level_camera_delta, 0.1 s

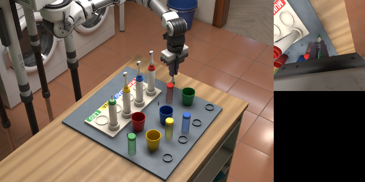R 148 1035 1298, 0 100 0, 81 0 59, 10. Base. Camera 1151, 0 66 75, 100 1 0

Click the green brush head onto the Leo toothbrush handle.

R499448499500498500490 B500500500
